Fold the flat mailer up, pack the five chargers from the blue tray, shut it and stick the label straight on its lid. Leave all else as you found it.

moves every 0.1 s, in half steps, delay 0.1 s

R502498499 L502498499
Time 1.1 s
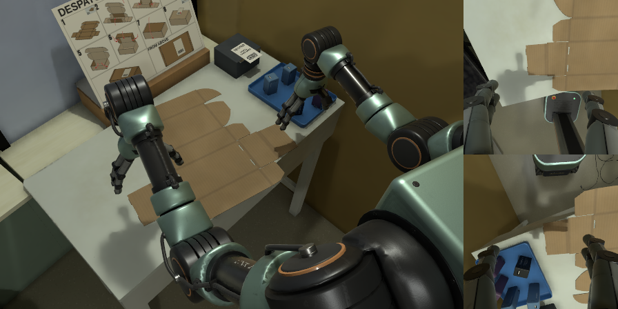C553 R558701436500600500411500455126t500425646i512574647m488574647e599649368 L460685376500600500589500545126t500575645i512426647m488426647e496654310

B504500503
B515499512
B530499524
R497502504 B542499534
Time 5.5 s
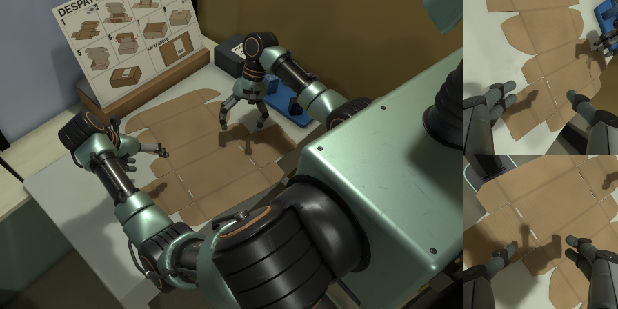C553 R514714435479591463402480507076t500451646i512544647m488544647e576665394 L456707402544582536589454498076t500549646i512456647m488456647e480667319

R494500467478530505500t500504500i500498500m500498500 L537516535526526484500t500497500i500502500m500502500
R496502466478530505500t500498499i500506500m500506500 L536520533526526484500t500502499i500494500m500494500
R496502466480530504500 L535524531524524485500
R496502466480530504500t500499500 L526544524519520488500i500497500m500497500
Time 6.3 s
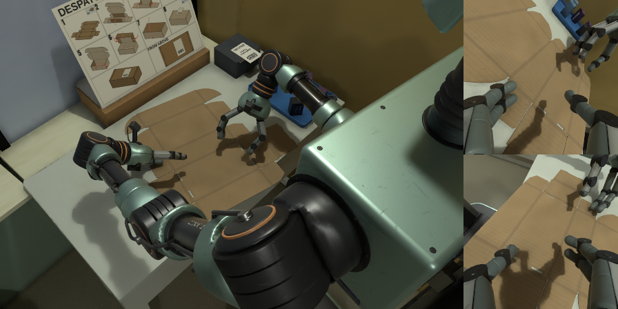C553 R511715421455576452416484553075t500454646i512545646m488545646e586672385 L466720412566564540575446463075t500547645i512455647m488455647e476658330

R497502463480530504500
R497504463478532505500
R494504467478532505500
R495510469480530506500
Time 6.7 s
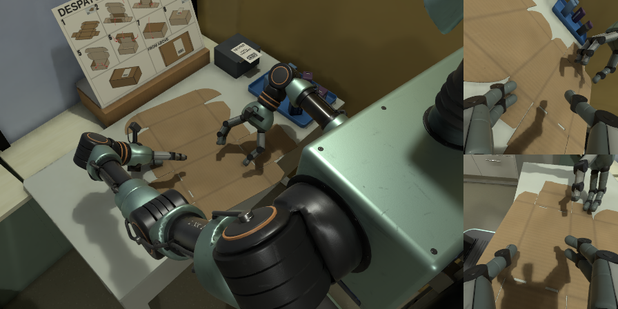C553 R510716414443567453431491572075t500454646i512545646m488545646e591676378 L466720412565564540576446463075t500547645i512455647m488455647e476658330

R495514469480530506500
R498532474482526505500
R500552482486520503500
R502544490492512502500
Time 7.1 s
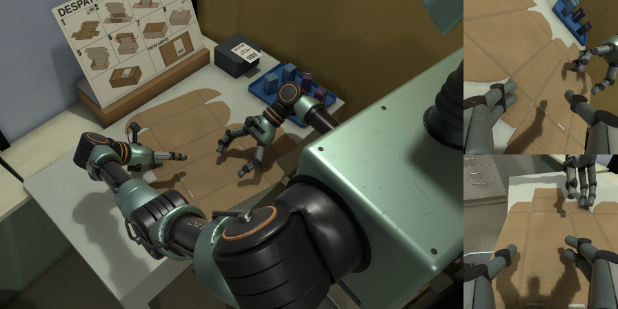C553 R509721409433560456445499583075t500454646i512545646m488545646e595678372 L466720412565564540576446464075t500547645i512455647m488455647e476658330

R501518497
hold
hold
hold
hold
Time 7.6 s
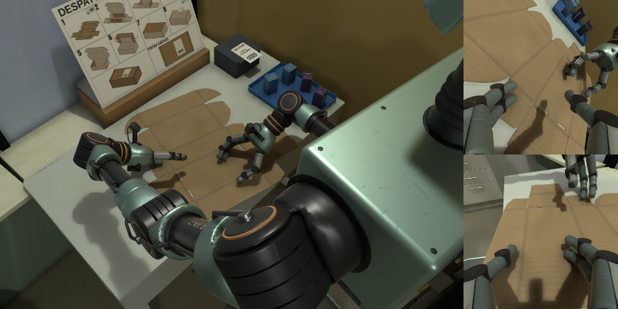C553 R509725409431559458448500585075t500454646i512545646m488545646e596679371 L466720412565564540576446464075t500547645i512455647m488455647e476658330

L503496496
R503496496 L504494495
hold
hold
hold
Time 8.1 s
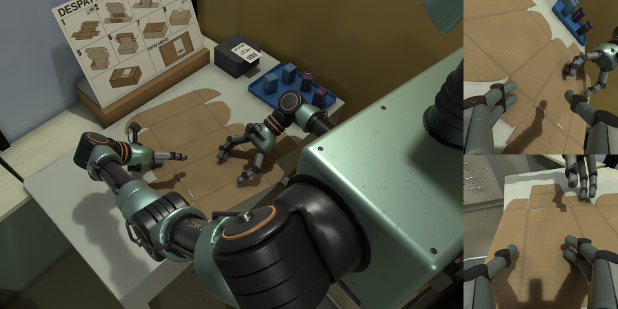C553 R509725409431559458448500585075t500454646i512545646m488545646e597679370 L466720411565564540576446464075t500547645i512455647m488455647e477659329

L502498499
R500500500 L500500500
R499508503 L500508500
R499512503 L499512503
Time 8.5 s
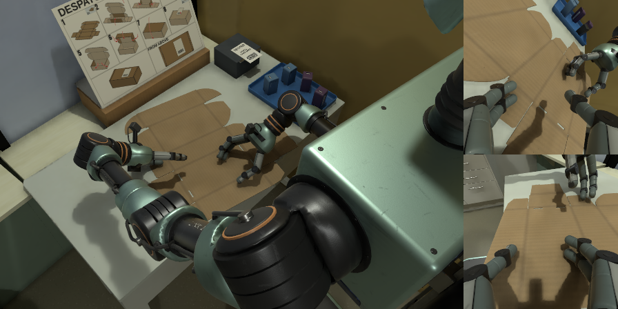C553 R508726409431559458447500585074t500454646i512545646m488545646e596679371 L466720412565564540576446463074t500547645i512455647m488455647e476658330

R501514502 L500512500
R504512498 L504510495
R506508495498498496500m500503501 L510506488497498499500m500495500
R511508490498496496500 L513506482496496497500m500494501
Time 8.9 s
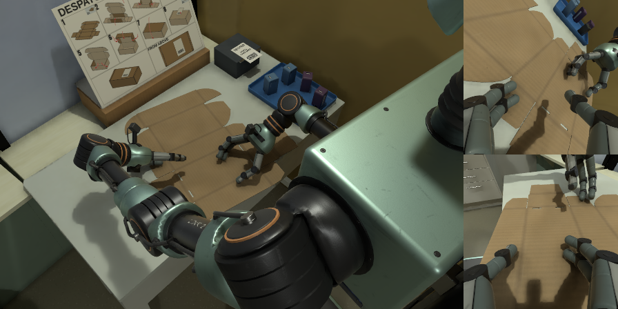C553 R508726409431559458447498585074t500454646i512545646m488544646e596679371 L465721412564565541577447464073t500547645i512455647m488458646e476658330

R511508487496494497500m500503501 L515508476496494497500
R513506486496494497500 L516508474498494496500m500493501
R513506486495494496500m500499501 L515508472498494496500
R513506486m500496501 L514508475496494497500m500492501
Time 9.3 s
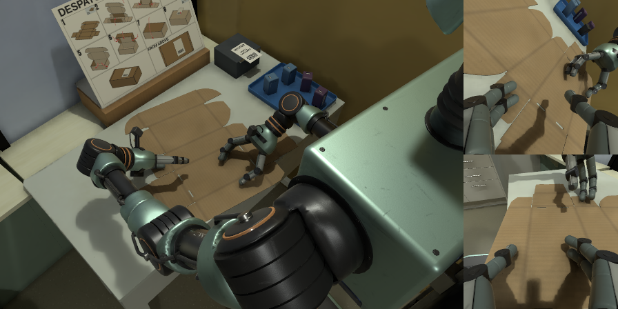C553 R510726407432558455444498583078t500454646i512545646m488553646e597679371 L468721408563564544578447466073t500546645i512455647m488457646e480665323

R513506486498496496500m500492501 L514508475
R514508484498494496500m500490501 L516508474496496497500m500492500
R512506485496494497500m500489501 L515508472496494497500m500492500
R512506485495494496500m500489501 L514508475496494497500m500491500
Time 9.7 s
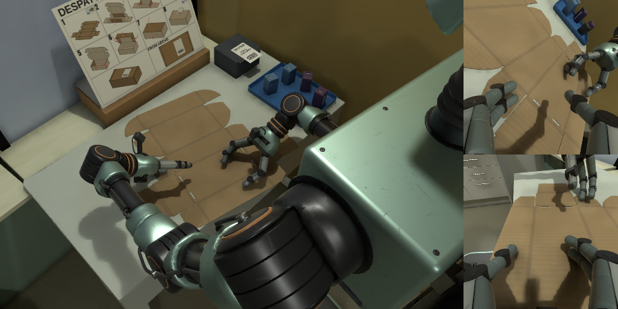C553 R512726405434559453441498581077t500454646i512545646m488551647e598679370 L470721404561565546579447469074t500546645i512455647m488456647e484669317

R512508485495494496500m500489500 L514508475496494497500
R512508485496494497500m500489500 L514508475498494496500m500491500
R514508484496494497500m500489500 L514508475498494496500
R514506484497494495500m500489500 L512508476496496497500m500491500
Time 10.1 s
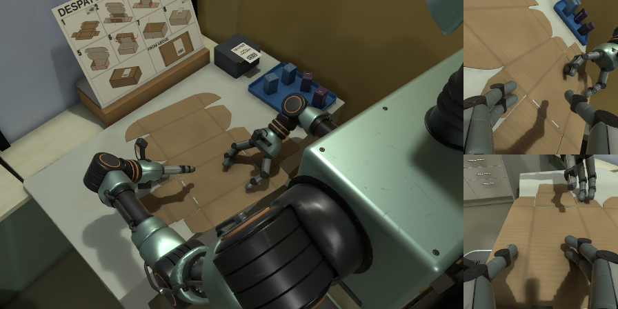C553 R514726403435558451438498578076t500454646i512545646m488548647e599679369 L472720400559564549580447472074t500546645i512455647m488456646e487673311

R513506486497494495500m500489500 L512508476496496497500
R513508486 L512508476496494497500
R515508485496496497500 L512508476496494497500m500490500
R515508485496494497500 L511508474496494497500
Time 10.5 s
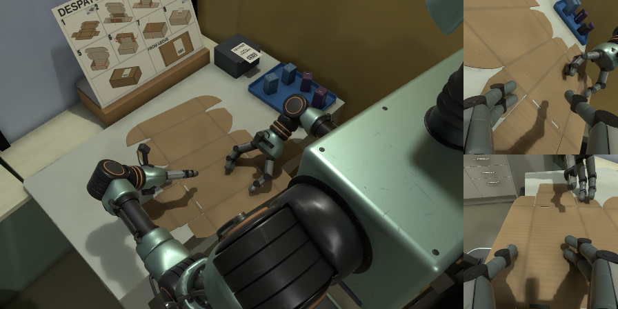C553 R516726401437558448435498576074t500453646i512545646m488545647e600680368 L474720397558564550581447475074t500546645i512455647m488456646e490675306

R515506485497494495500 L511506474497494499500
R513506486497494495500 L512508476497494499500
R512508485 L512508476496494497500m500490500
R512508485496496497500m500494500 L512508476496494497500
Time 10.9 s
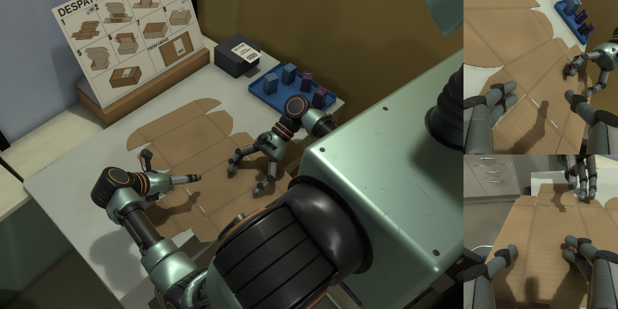C553 R518726399439559446433498574074t500453646i512545646m488543647e600680367 L476720393556564552582447478075t500546645i512455647m488455647e492677300

R514508484498494496500 L513508473496494497500
R515506485497494495500m500495500 L513508473
R513506486497494495500 L512508476498494496500
R513508486m500496500 L512508476
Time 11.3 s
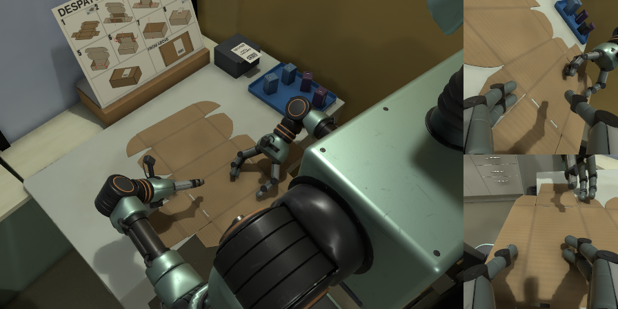C553 R519726396441559444430498571074t500453646i512545646m488543646e601680366 L478720390554564554582447480075t500546645i512455647m488454647e494678296

R513508486496494497500 L513508473496494497500
R514506484496494497500m500496501 L514508475496494497500
R512506485498494496500 L514508475496494497500
R510506485497496495500m500496501 L511506478496496497500m500494500
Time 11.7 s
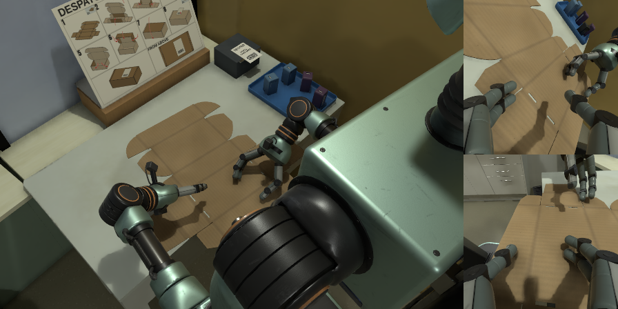C553 R522726394443558442427498569074t500453646i512545646m488545647e602680365 L480720385552564557583447484076t500546645i512455647m488451647e497679289

hold
Lm500496500
Rm500496500 L502508495m500497500
hold
Lm500498500
hold
Lm500499499
L503506494
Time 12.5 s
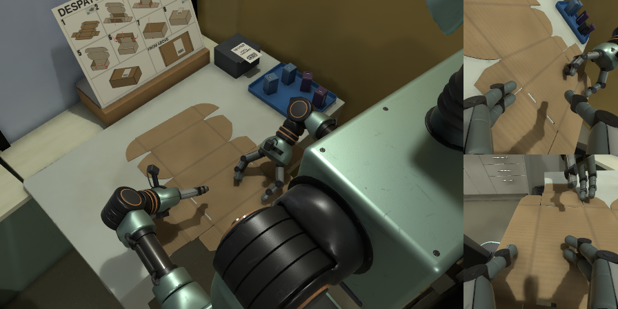C553 R522726393444559441427498568075t500453646i512545646m488545647e602680365 L480720384551564557583447485076t500546645i512455647m488452647e498679288

R505506497498498496500 L505506493498498496500
R510506497498494496500 L511506490498494496500m500499500
R513506500498492496500m500497500 L517506484496492497500m500500501
R516506501498492496500 L520506483496490497500m500501500
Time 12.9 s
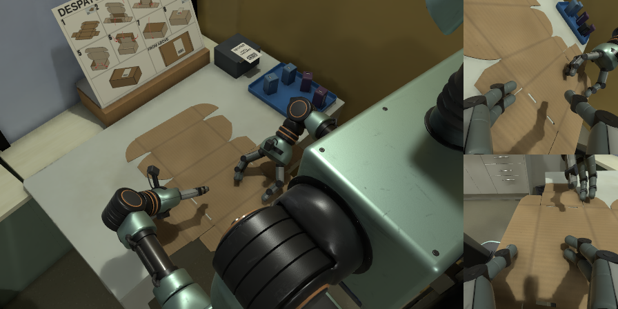C553 R523726393446559440425498566075t500453646i512545646m488545647e602680366 L481720384550564558584447487076t500546645i512455647m488452646e500679285

R516506501498490496500 L521506484498490496500
R515506503498490496500m500498501 L520506487498490496500m500501500
R514506504498492496500 L519506488498490496500
R514506501498492496500 L519506488499492498500
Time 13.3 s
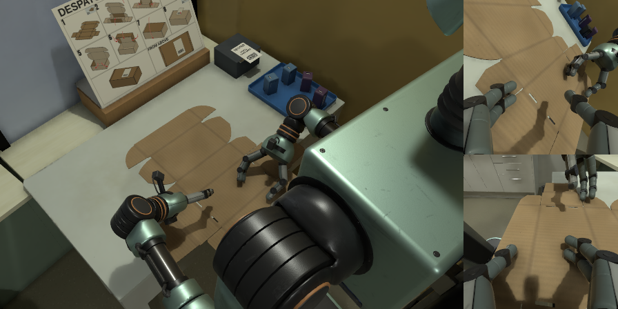C553 R525726394450558436421498561074t500453646i512545646m488543646e601680369 L484720381546565561584447493075t500546645i512455647m488454646e504680281

R514506501498492496500 L519506488498492496500m500501501
Rm500500501
hold
Rm500501500
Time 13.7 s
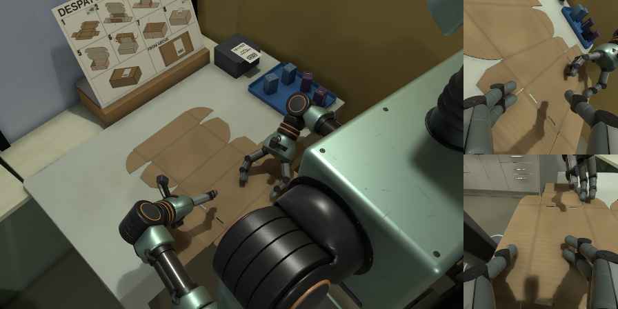C553 R527726394453558434418498557074t500453646i512545646m488544647e601680370 L486720380543565563585447497075t500546645i512455647m488454646e507680278

hold
hold
Rm500502500 L507506496
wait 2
R500504500m500502500 L504506498498502496500m500501501
R496504502500504496500 L497506504498504496500
R492506502498506496500m500503500 L492506506498504496500
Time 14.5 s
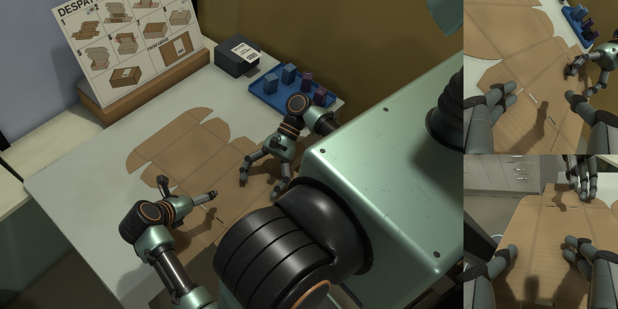C553 R526726394453559434418499558074t500453646i512545646m488543646e601680370 L486721380544565562585447496074t500546645i512455647m488456647e506680279

R488506502498506496500 L488506511501506497500
R488504502498506496500m500506501 L487504514501506497500m500497500
R486504503499506498500m500508501 L485504515501506497500m500494500
R488506502499506498500m500509501 L487504509499504498500m500492500
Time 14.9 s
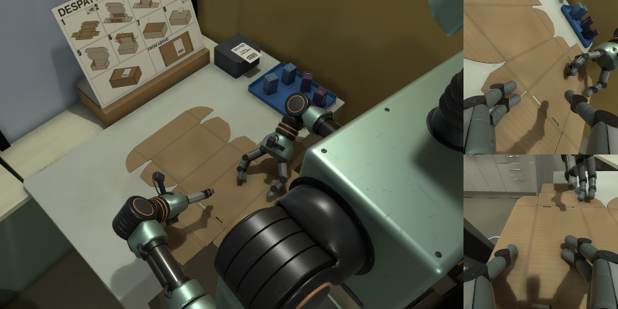C553 R524726395450558436421499561073t500453646i512545646m488541646e600680370 L483721382547564561584446493072t500546645i512455647m488461647e502680283

Rm500509501 Lm500491500
Rm500509501 Lm500489500
Rm500509501 Lm500488500
Rm500509500 Lm500487500
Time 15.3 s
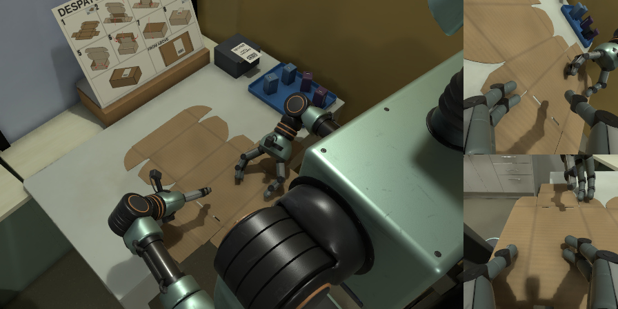C553 R523726395449558437422499562074t500453646i512545646m488543647e600680370 L482721383547564560584446492072t500547645i512455647m488460647e501680284

R497508499502504499500m500509500 L487498500t500493500i500507500m500503500
R493510499508512507500m500510500 L456488503t500488500i500512500m500504500
R493510499512518510500 L430480496503506496500
L429482472508516494500t500495500i500505500m500505500
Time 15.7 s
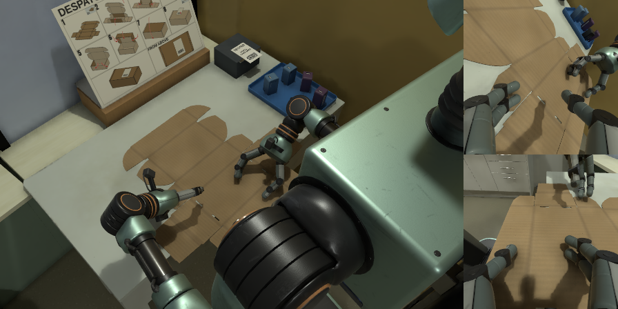C553 R522727396442559444426492567076t500453646i512545646m488549647e603680365 L474719383549564560583445491057t500537645i512464647m488462647e494678285

R501504497505504504500 L443490460511518492500t500500501m500501500
R503504496510502511500t500502500i500499500m500501500 L468498474508512494500t500495499i500504499m500504499
R506502495516502517500t500506499i500496500m500494500 L487502493t500498500i500502500m500502500
R508502494519500519500t500511499i500492500m500489500 L498506501t500495499i500504500m500504500
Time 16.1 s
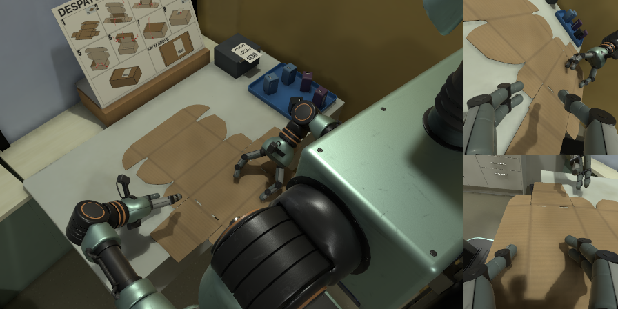C553 R522727395437558449429482568076t500454646i512544646m488551647e606681362 L466718378557558558579442480050t500534645i512467646m488465646e484675284

R506502495520500521500t500513499i500490500m500487500 L500506500t500501500i500500501m500501500
R504502495521500523500t500507500i500495500m500490500 L500504500m500501500
R505504497520500521500t500499500i500501500m500495500 L508504507i500499500
R507504496520500521500t500495500i500504500m500499500 L527502526504500495500
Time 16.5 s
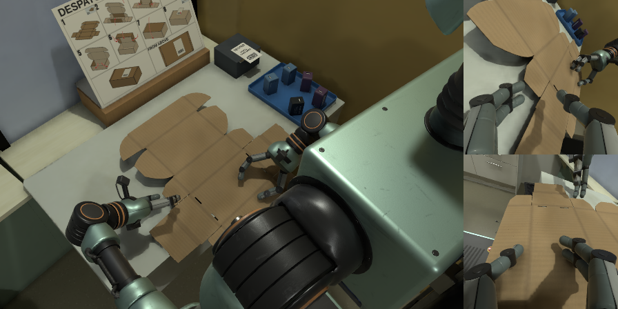C553 R523728395428555457433462563057t500464645i512537646m488540647e611681357 L466720378557558558579442480050t500534645i512467647m488467646e485675285

R507504496518502518500t500494500i500505500m500502500 L546502544508500494500
R505502497510502511500t500494500i500504500m500503500 L554502551510500493500
Rt500495501i500503500m500503500 L554504551509500491500
R500500500t500496501i500503500m500503500 L553504549509500491500
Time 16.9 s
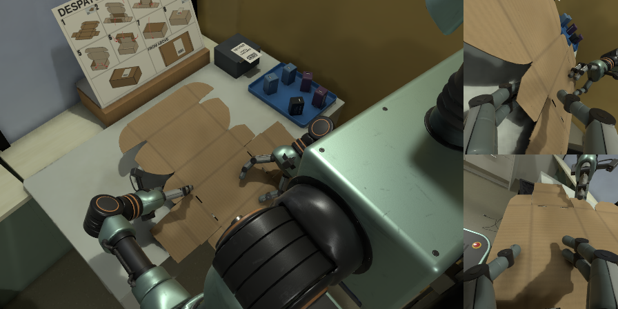C553 R523728394423552462437451560067t500458645i512542646m488542647e614681354 L476720388560551561576439477050t500534645i512467647m488467646e491677292

R497500499495500496500 L545502542508500494500
R496498502486500487500t500497500 L526500523
R495496503479500477500
R494496505474500473500
